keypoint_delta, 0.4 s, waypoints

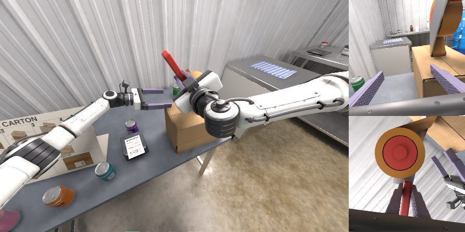R 23 205 408, -27 13 95, -78 55 -29, 22. L -51 380 510, 91 22 34, 36 -4 -93, 128. Base. Head 0 46. Camera 1365, 0 71 70, 100 0 0

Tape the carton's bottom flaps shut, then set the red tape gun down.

R436518477483513494520492508 L500509500498515500499504500 B500500500
